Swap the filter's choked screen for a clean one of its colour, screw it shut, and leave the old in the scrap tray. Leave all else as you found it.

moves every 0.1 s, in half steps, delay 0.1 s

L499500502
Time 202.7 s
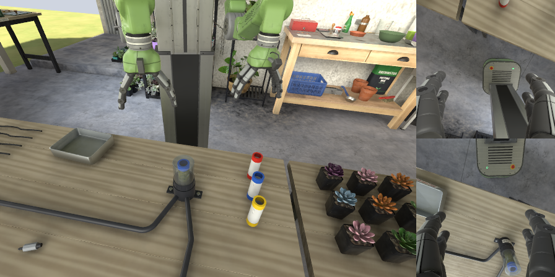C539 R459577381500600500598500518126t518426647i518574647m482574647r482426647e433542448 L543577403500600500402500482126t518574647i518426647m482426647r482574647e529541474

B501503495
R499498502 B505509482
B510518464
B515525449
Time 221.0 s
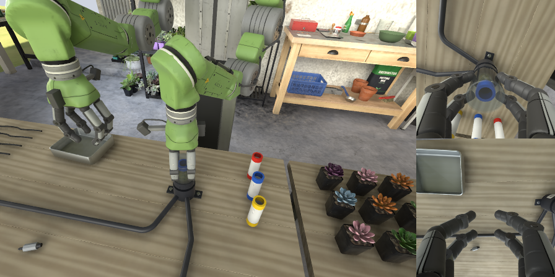C539 R431582345500600500599500484030t518477647i518523646m482523646r482477646e446540419 L489597335500600500491500600035t519525646i518475646m482474646r482525646e526562397

hold
hold
L501498503500500500500
Lt499489496i501517494m501518494r501482494
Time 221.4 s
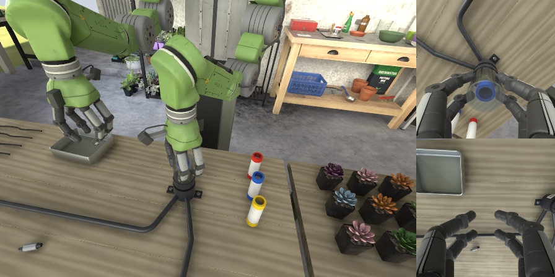C539 R431582345500600500599500484030t518477647i518523646m482523646r482477646e446540419 L489597335500600500450500587035t519525646i518475646m482474646r482525646e526562397

Lt500496499i500506499m500506499r500494499
Lt500501500i500499500m500499500r500501500
Lt500501500i500499500m500499500r500501500
L501498503500502500500t500502500i500499500m500499500r500501500
Lt500502500i500498500m500499500r500502500
L502498501500508500500t500502500m500498500r500502500
L502498501500548500500r500502500
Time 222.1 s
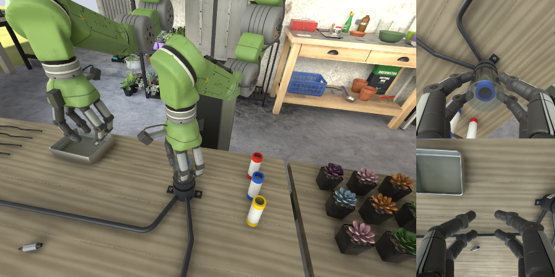C539 R431582345500600500599500484030t518477647i518523646m482523646r482477646e446540419 L489597335500600500451500587040t519528646i518472646m482472646r482528646e526562397

L501498503500590500500
L501498503499612502500
L501498503499616502500
L502498501500618500500r500501500
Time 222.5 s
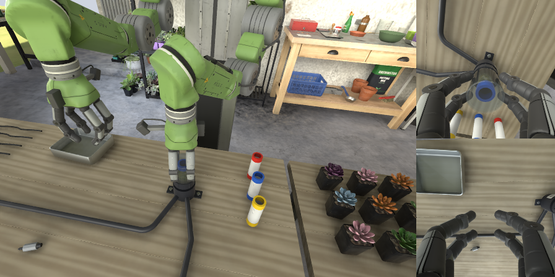C539 R431582345500600500599500484030t518477647i518523646m482523646r482477646e446540419 L488597335500600500503500600043t519529646i518471646m482470646r482530646e526561397

L504498502500618500500
L502498501500618500500t500501500i500499500
L502498501500618500500
L501498503500616500500m500499500
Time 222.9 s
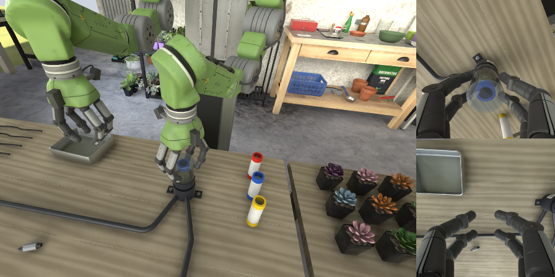C539 R431582345500600500599500484030t518477647i518523646m482523646r482477646e446540419 L489597335500600500577500563043t519529646i518471646m482470646r482530646e526560397

L501498503500616500500
L501500503500618500500
L501498503500618500500t500501500i500499500
L501498503500618500500
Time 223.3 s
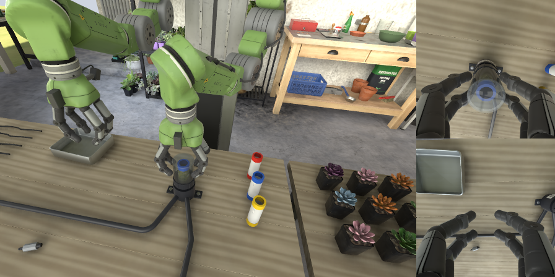C539 R431582345500600500599500484030t518477647i518523646m482523646r482477646e446540419 L488597335500600500599500484044t519530646i518470646m482469646r482530646e527558398

L502498501499618502500
L502498501499616502500
L504498502500616500500
L501498503500618500500
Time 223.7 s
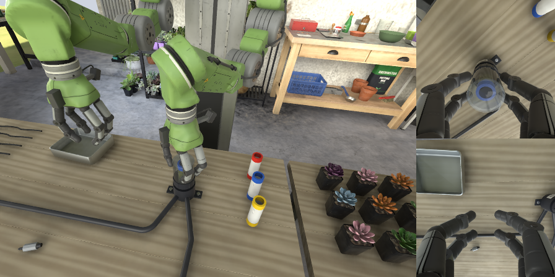C539 R431582345500600500599500484030t518477647i518523646m482523646r482477646e446540419 L488597335500600500561500421046t519531646i518469646m482469646r482530646e527555399

L501500503500618500500
L501498503500616500500
L501498503500618500500
L502498501499618502500
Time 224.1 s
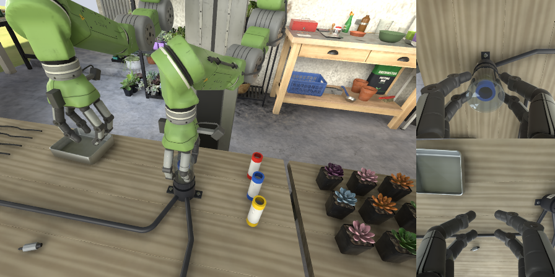C539 R431582345500600500599500484030t518477647i518523646m482523646r482477646e446540419 L489597335500600501481501402046t519531646i518469646m482469646r482530646e527552399

L502498501499616502500
L502500501498616499500
L501498503500618500500
L501498503500618500500
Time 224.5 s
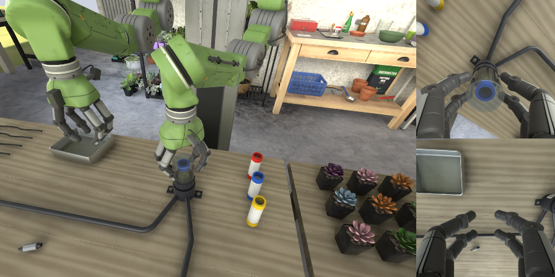C539 R431582345500600500599500484030t518477647i518523646m482523646r482477646e446540419 L489597335500600500409500459046t519531646i518469646m482469646r482530646e528549400

L501498503499616502500
L502500501499616502500
L504498502500618500500
L502498501500618500500
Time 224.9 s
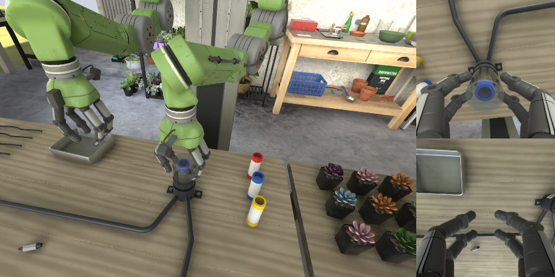C539 R431582345500600500599500484030t518477647i518523646m482523646r482477646e446540419 L488597335500600500409500542046t519531646i518469646m482469646r482530646e528545401

L501498503500610500500
Re499502497 L501498503500570500500e500476500
hold
L502498501500504500500
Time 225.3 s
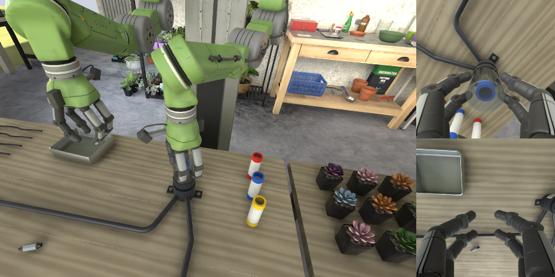C539 R431582345500600500599500484030t518477647i518523646m482523646r482477646e446540419 L489597335500600500460500592046t519531646i518469646m482469646r482530646e528541401

hold
hold
Lt500498500i500502500m500502500r500497500
Lt500496500i500504500m500505500r500495500
hold
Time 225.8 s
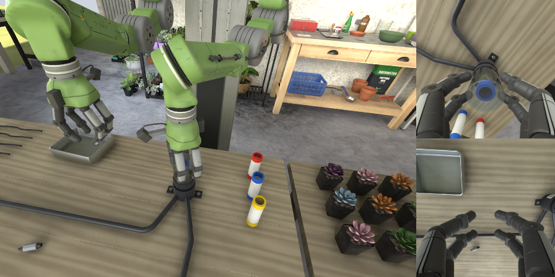C539 R431582345500600500599500484030t518477647i518523646m482523646r482477646e446540419 L489597335500600500462500592045t519531646i518469646m482469646r482530646e528540401

L501500503499494502500t500496500i500504500m500505500r500496500
L501500503499474502500t500501501i500501500m500501500r500499500
L501498503500450500500t500490498i500517496m500518495r500482495
L501498503500418500500t500478492i500532487m500534486r500467486
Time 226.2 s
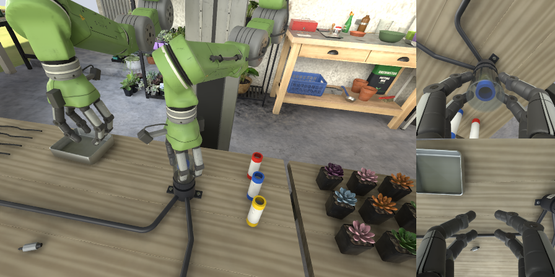C539 R431582345500600500599500484030t518477647i518523646m482523646r482477646e446540419 L489597335500600500450500587040t519528646i518472646m482472647r482527647e529541401

L499498502500392500500t500472488i500540481m500540480r500460480
L499498502500380500500t499477490i500535484m500535484r500465483
L499498502500378500500t499481493i500530488m500530487r500469487
L502496501500378500500t499483494i500528489m500528489r500472489
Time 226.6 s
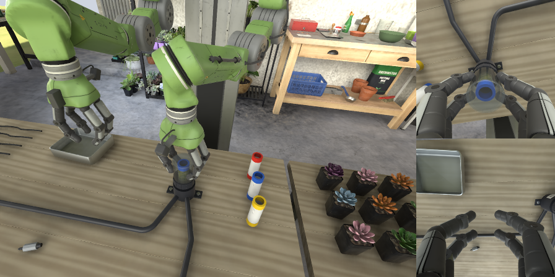C539 R431582345500600500599500484030t518477647i518523646m482523646r482477646e446540418 L489597335500600500404500528034t519524645i518474646m482475646r482525646e528544401

L502496501500380500500t499484495i500526490m500527490r500473490
L502498501500378500500t499485495i500525491m500525491r500474491
L501498503500378500500r500475491
L501498503500378500500t499485495i500524492m500524491
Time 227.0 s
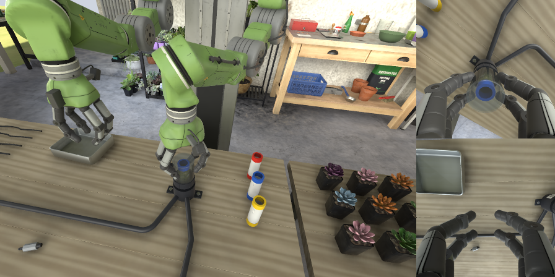C539 R431582345500600500599500484030t518477647i518523646m482523646r482477646e446540419 L489597335500600500412500453035t519525646i518474646m482475646r482525646e528548400

L501498503500378500500t499486495i500523492r500476491
L501498503500378500500m500523492
L501498503501378498500
L501498503501378498500
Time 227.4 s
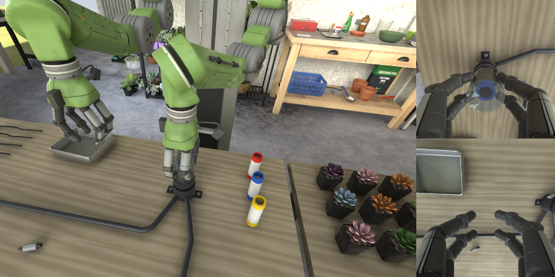C539 R431582345500600500599500484030t518477647i518523646m482523646r482477646e446540419 L489597335500600500491500400035t519525646i518475646m482475646r482525646e528551400

L501498503500378500500
L501498503500378500500t500484495i500524491m500524491r500475491
L501498503500378500500
L501498503500380500500
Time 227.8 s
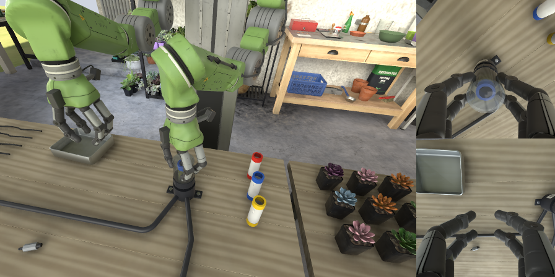C539 R431582345500600500599500484030t518477647i518523646m482523646r482477646e446540419 L489597335500600500572500430035t519525646i518475646m482475646r482525646e527554399

L501498503500380500500
L501496503500378500500
L501496503500378500500
L501494503500378500500
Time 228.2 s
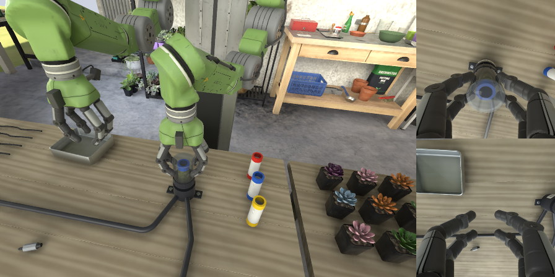C539 R431582345500600500599500484030t518477647i518523646m482523646r482477646e446540419 L489597335500600500599500511035t519525646i518475646m482475646r482525646e527557398

L501494503499378502500t499486495i500523492m500523492r500476491
L501492503499378502500
L501492503500378500500
L499492502500380500500
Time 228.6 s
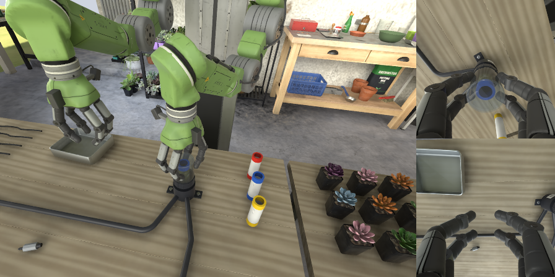C539 R431582345500600500599500484030t518477647i518523646m482523646r482477646e446540419 L489596335500600500563500577035t519525646i518474646m482475646r482525646e527559398

L499492502500380500500
L501492503500378500500
L501492503498386499500
L499492502498428499500
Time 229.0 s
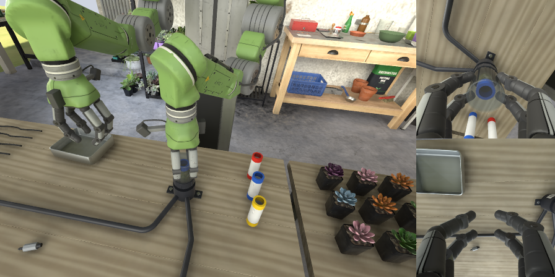C539 R431582345500600500599500484030t518477647i518523646m482523646r482477646e446540419 L489596335500600500470500595035t519525646i518474646m482475646r482525646e526561397

L501498503500472500500
hold
Lt499491497i500516495m500516495r500483494
hold
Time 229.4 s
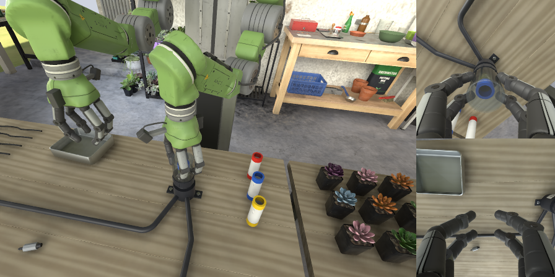C539 R431582345500600500599500484030t518477647i518523646m482523646r482477646e446540419 L488596335500600500450500587035t519525646i518474646m482475646r482525646e526561397

hold
L501484503499522502500t499489497i501518495m501518495r501480494
L501470503499546502500t499488497i501519494m501519494r501479493
L503452504500566500500t500487496i500521493m501520493r500478492
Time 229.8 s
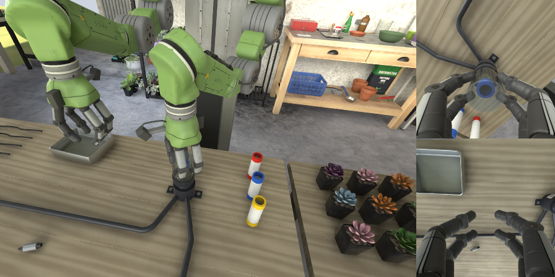C539 R431582345500600500599500484030t518477647i518523646m482523646r482477646e446540419 L488594335500600500460500591036t519526646i518474646m482475646r482526646e526560397

L503440504500576500500t500485495i500523492m500523492r500475491
R511498501 L501428503500576500500t500482494i500527490m500527490r500471489
R528498498 L502420501500566500500t499483494m500526490r500472489
R550496493 L515424501500548500500i500526490
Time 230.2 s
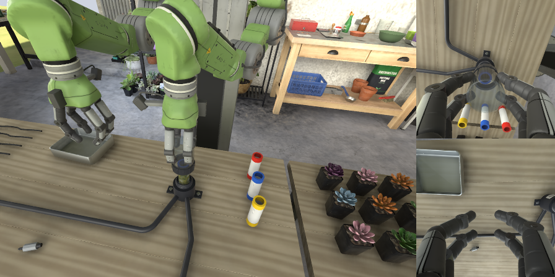C539 R432582345500600500599500484030t518477647i518523646m482523646r482477646e446540418 L489584335500600500505500600035t519525646i518475646m482475646r482525646e526549397

R574496489 L538442498500524500500t499484495i501525491m501525491r501474490
R591494485 L563464497
R600494485 L588486497
R603494484 L603498498t499485495i501524491m501524491r501475491
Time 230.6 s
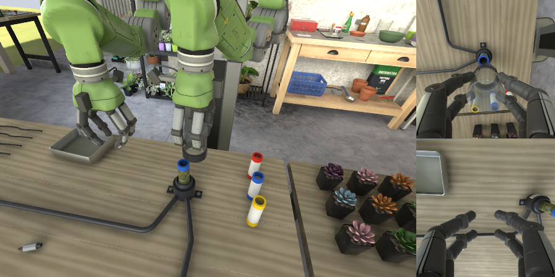C539 R446582343500600500599500484030t518477647i518523646m482523646r482477646e450541417 L496572335500600500527500596035t519525646i518475646m482475646r482525646e530537398

R603494484 L609502498m501523491
R600494485 L611502499
R600494485 L612504502
R595498485 L614504503
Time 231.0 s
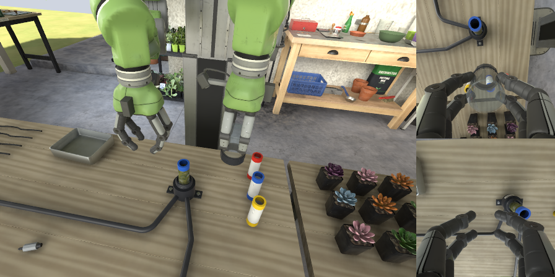C539 R467581339499600500599501484030t518477647i518523646m482523646r482477646e457541412 L518572334499600500527500596035t519525646i518475646m482475646r482525646e539537403

R590502487 L615504505
R573512490 L615502510e537488520
R547522494 L616502513
R523522498 L616502517
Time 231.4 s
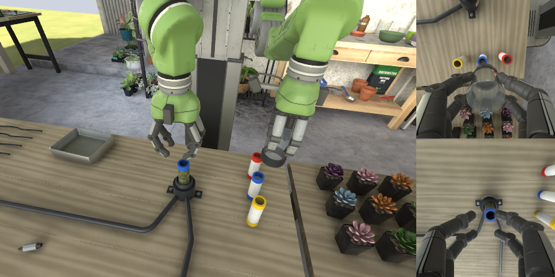C539 R487582335499600500599501484030t518477647i518523646m482523646r482477646e465540407 L545573335499600500526500596035t519525646i518475646m482475646r482525646e547537407

R506512501 L614504521
R499502502 L611502523
L610502525
L609504527
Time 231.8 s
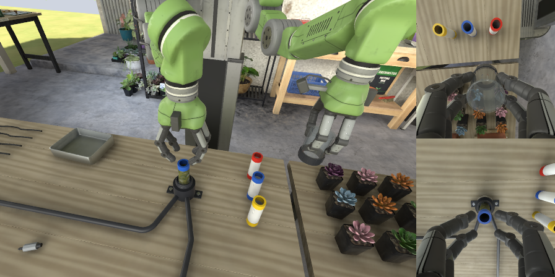C539 R489585335500600500599500484030t518477647i518523646m482523646r482477646e466542406 L569574339499600500526500596035t519525646i518475646m482475646r482525646e554536411

L604504527
L592502526
L572500521
L546500515
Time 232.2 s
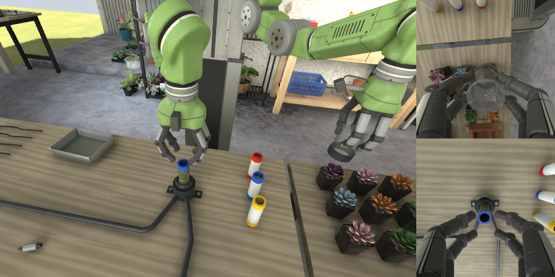C539 R489585335500600500599500484030t518477647i518523646m482523646r482477646e466542406 L589575344499600500526500596035t519525646i518475646m482475646r482525646e560536411

L518498509t499487496i501521493m501521493r501477492
Lt499489497i501519494m501518494r501480494
Lt499490497i501516495m501516495r501482494
Li501516495m501516495r501482494
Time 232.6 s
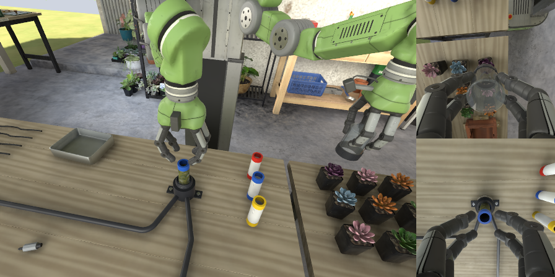C539 R489585335500600500599500484030t518477647i518523646m482523646r482477646e466542406 L595575345500600500526500596035t519526646i518475646m482475646r482526646e562536411

Li501516495m501516495r501482494
hold
R496498503 L497498501
hold
L496496503i501517495m501517495r501481494
hold
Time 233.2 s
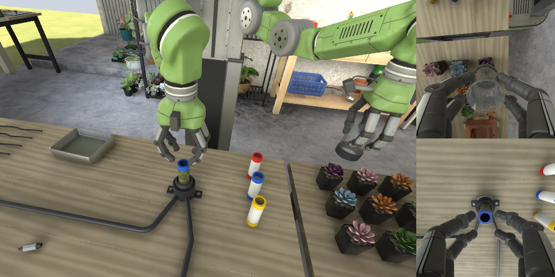C539 R489585335500600500599500484030t518477647i518523646m482523646r482477646e466542406 L595575345500600500526500596035t519526646i518474646m482475646r482526646e562536411

hold
R498516504t500503500i500498500m500498500r500502500
R498534504t500505500i500495500m500495500r500505500
R498542504t500505500
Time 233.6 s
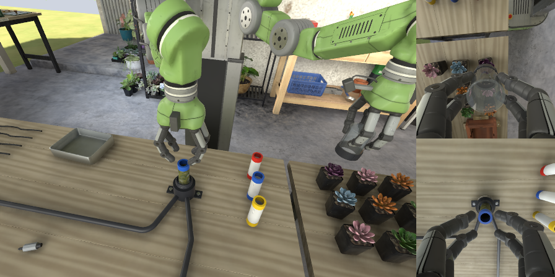C539 R489586335500600500599500484029t518477647i518523646m482523646r482477646e466543406 L594575345500600500526500596035t519526646i518474646m482475646r482526646e562536411

R497538501t500505500i500495500m500495500r500505500
R497524501t500505500i500495500m500495500r500505500
Rt500505500i500495500m500495500r500505500
Rt500505500i500495500m500495500r500505500
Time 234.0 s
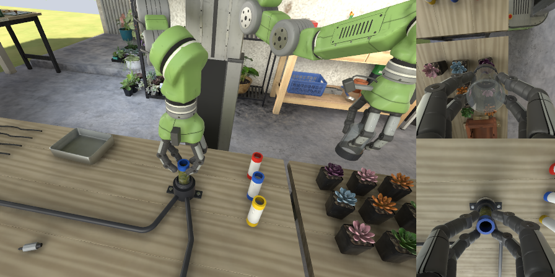C539 R489594335500600500599500484018t518483647i518518646m482518646r482482646e466547407 L594575345500600500526500596035t519526646i518474646m482475646r482526646e562536411

Rt500505500i500495500m500495500r500505500
Rt500505500i500495500m500495500r500505500
Rt500501500i500495500m500498500r500505500
Rt500503499i500497499m500497499r500503499
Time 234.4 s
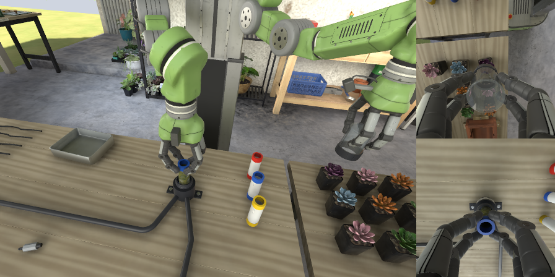C539 R489594335500600500599500484007t518489647i518512647m482512647r482488647e466547407 L595575345500600500526500596035t519526646i518474646m482475646r482526646e562536411

Rt500505498i500493497m500493497r500506497
R499496502i500494497
R499478502t500506498i500493497m500493497r500507497
R498458504m500494498
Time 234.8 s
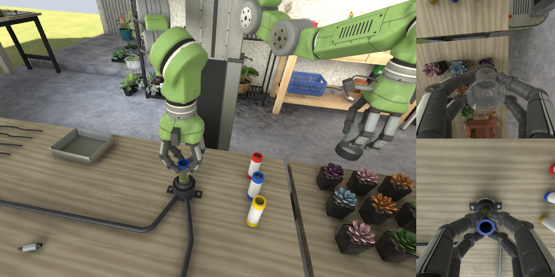C539 R489594335500600500599500484003t519491647i518510646m482510646r482490646e466547407 L594575345500600500526500596035t519526646i518474646m482475646r482526646e562536411

R496438505
R493432506
R474442512
R451462523
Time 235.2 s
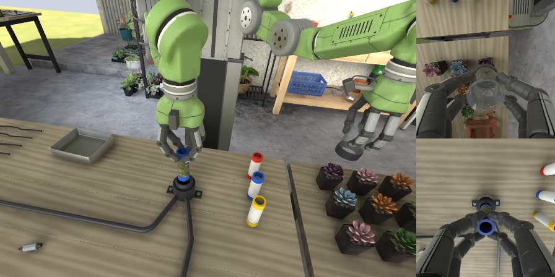C539 R488583335500600500599500484002t519492647i518510646m482509646r482491646e466542406 L595575345500600500526500596035t519526646i518474646m482475646r482526646e562536411

R428482535
R411496542 L496498503
R403506547
R401506546
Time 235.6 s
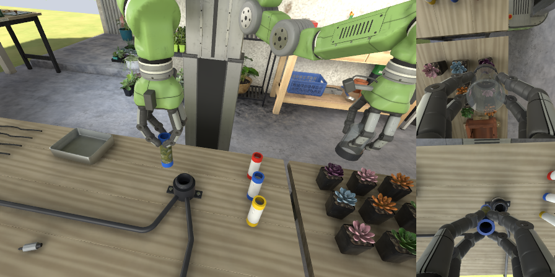C539 R475578341500600499599500484002t519492647i518510646m482509646r482491646e460540414 L594575345500600500526500596035t519526646i518474646m482475646r482526646e562536411

R403508545
R403508545
R403508545
R401506546
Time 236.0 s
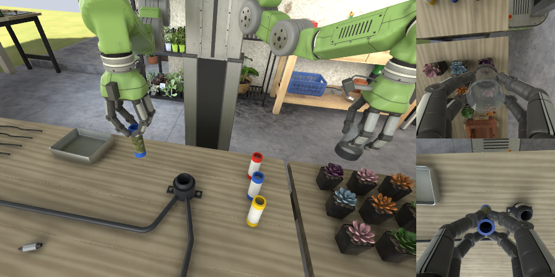C539 R455579351501600499599499484002t519492647i518510646m482509646r482491646e453542424 L594575345500600500526500596035t519526646i518474646m482475646r482526646e562536411

R401506546
R401508546
R402508544t499504498r501504499
R403508545
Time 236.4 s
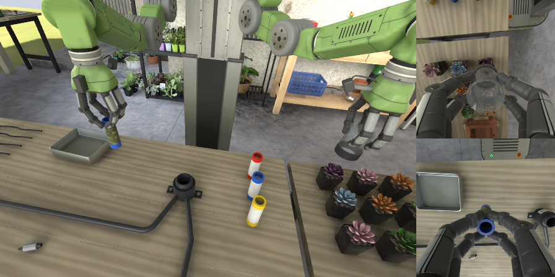C539 R434581360501600500599499484002t519492647i518510646m482509646r482491646e448542432 L594575345500600500526500596035t519526646i518474646m482475646r482526646e562536411

R403506545
R403508545
R406514544
R416522542
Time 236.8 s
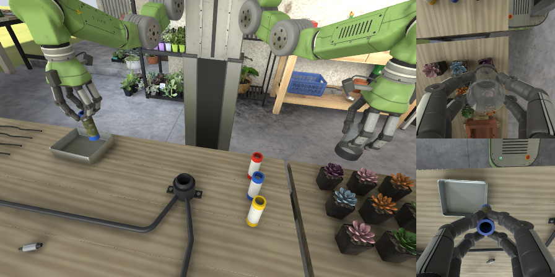C539 R414582369501600500599499484002t519492646i518510646m482509646r482491646e445542436 L594575345500600500526500596035t519526646i518474646m482475646r482526646e562536411

R440532529
R465534517
R486522507
R496508505
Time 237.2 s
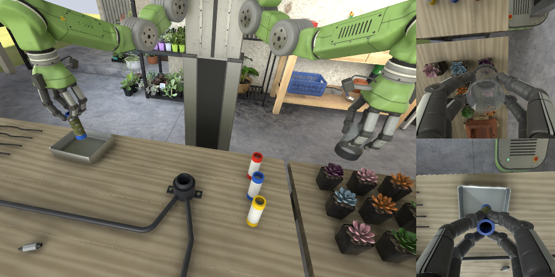C539 R401588375501600500599499484002t519492646i518510646m482509646r482491646e442545437 L594575345500600500526500596035t519526646i518474646m482475646r482526646e562536411

hold
hold
hold
hold
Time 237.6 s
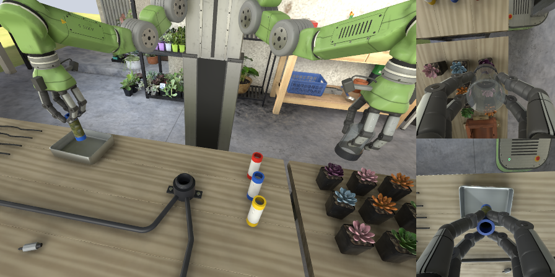C539 R400590375500600500599500484002t519492646i518510646m482509646r482491646e442546437 L594575345500600500526500596035t519526646i518474646m482475646r482526646e562536411

R502516501
R502534501
R499544502i501494498m501495498r501505498
R499544502
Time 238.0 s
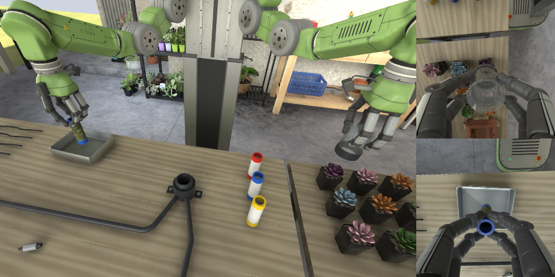C539 R401594375500600500599500484002t519492646i518510646m482509646r482491646e443548438 L594575345500600500526500596035t519526646i518474646m482475646r482526646e562536411

R498534504
R499520502
R501508503
R501502503
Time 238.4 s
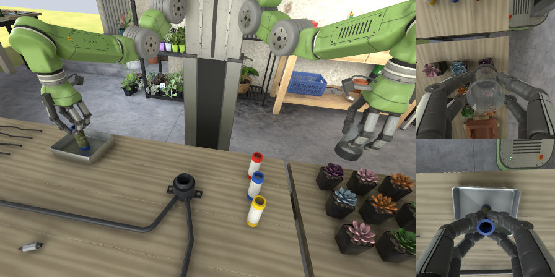C539 R400601375500600500599500484002t519492646i518510646m482509646r482491646e443552438 L594575345500600500526500596035t519526646i518474646m482475646r482526646e562536411

hold
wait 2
R499500502500498500500t499503499i501495499m501496499r501504499
Rt500501500i500498500m500499500r500501500
Rt500499500i500501500m500501500r500499500
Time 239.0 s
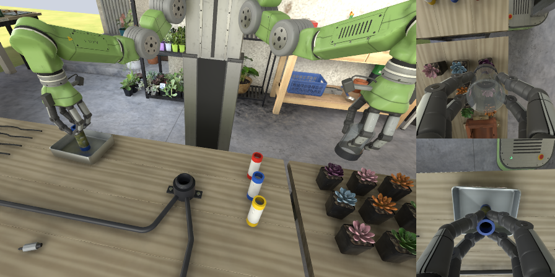C539 R400601375500600500599500484002t519492646i518510646m482509646r482491646e443552438 L594575345500600500526500596035t519526646i518474646m482475646r482526646e562536411

R501502503t500499500m500501500r500499500
Rt500498500i500502500m500502500r500498500
R499498502t500497500i500503500m500503500r500497500
R499478502t500493500i500507500m500507500r500493500
R500456500t499486500i500514500m500514500r500486500
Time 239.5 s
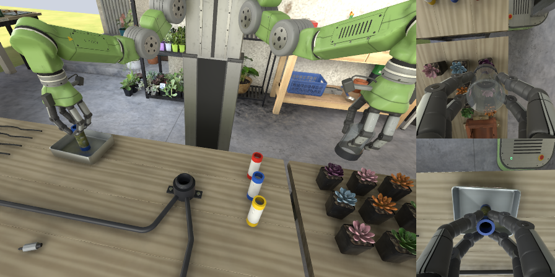C539 R401601375500600500599500485005t519490647i518511646m482511646r482489646e443552438 L594575345500600500526500596035t519526646i518474646m482475646r482526646e562536411

R507436499t499489500i500512500m500512500r500488500
R517428497i500506500m500506500r500493500
R541438488t500499500
R568458479
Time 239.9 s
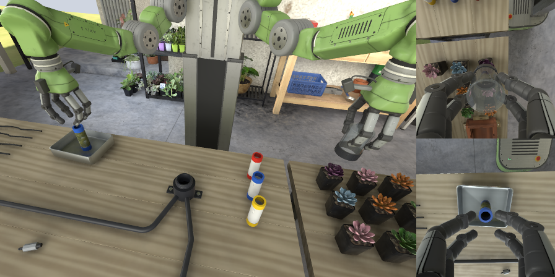C539 R401591375500600500599500485030t518477647i518523647m482523646r482477646e443546438 L594575345500600500526500596035t519526646i518474646m482475646r482526646e562536411

R593480471
R612494464
R622500462
R624500463
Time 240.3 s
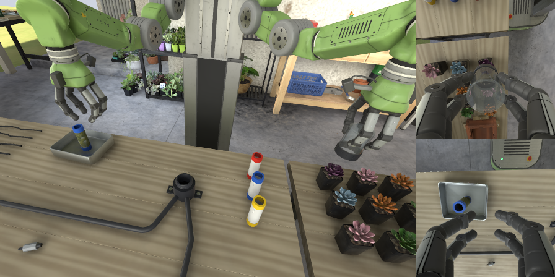C539 R417584370499600500599501485030t518477647i518523647m482523646r482477646e447545437 L594575345500600500526500596035t519526646i518474646m482475646r482526646e562536411

R622500462e519498483
R622500462e521494474
R624502463e524492467
R624502463e527498462
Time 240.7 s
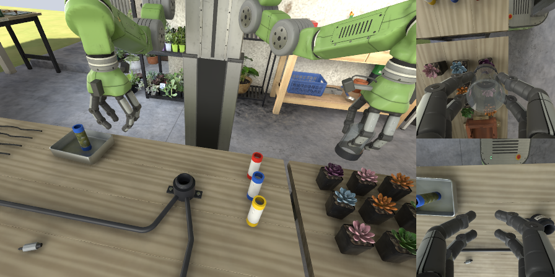C539 R446584360499600500599501485030t518477647i518523647m482523646r482477646e451544434 L594575345500600500526500596035t519526646i518474646m482475646r482526646e561535411

R624500463e532498455
R624500463
R623500465
R623500465
